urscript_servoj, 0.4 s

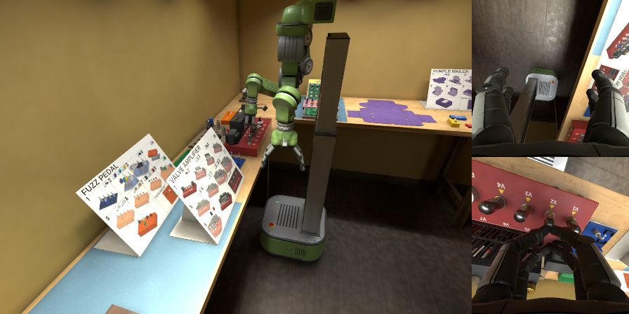R joints -60 -18 58 75 122 139 78, 295 141 141, 12 5 -99, -30 95 1, 0, tips 18 -8 147, 18 6 147, -18 8 147, -18 -7 147. L joints 96 -29 88 54 118 151 -151, 44 574 203, 0 0 -100, 99 12 0, 126, tips 18 74 147, 18 -74 147, -18 -74 147, -18 74 147. Torso joints 840. Base. Camera -44 1382 722, 28 -81 -51, -95 -30 -4
servoj([-1.0559, -0.3219, 1.0043, 1.3091, 2.1291, 2.4225, 1.3633]) # right
rq_move(255) # right
set_thumb([0.018, -0.008, 0.147]) # right
set_index([0.018, 0.006, 0.147]) # right
set_middle([-0.018, 0.008, 0.147]) # right
set_ring([-0.018, -0.007, 0.147]) # right
servoj([1.6691, -0.5003, 1.5420, 0.9469, 2.0552, 2.6301, -2.6405]) # left
rq_move(0) # left
set_thumb([0.018, 0.074, 0.147]) # left
set_index([0.018, -0.074, 0.147]) # left
set_middle([-0.018, -0.074, 0.147]) # left
set_ring([-0.018, 0.074, 0.147]) # left
set_torso([0.840])
set_base([0.000, 0.000, 0.0000])

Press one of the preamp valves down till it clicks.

servoj([-1.1068, -0.2240, 1.0725, 1.1181, 2.1037, 2.5465, 1.1774]) # right
set_thumb([0.018, -0.001, 0.144]) # right
set_index([0.018, -0.003, 0.143]) # right
set_middle([-0.018, -0.001, 0.143]) # right
set_ring([-0.018, 0.003, 0.143]) # right
servoj([1.6687, -0.4978, 1.5405, 0.9452, 2.0554, 2.6298, -2.6399]) # left
set_base([0.000, 0.000, -0.0001])
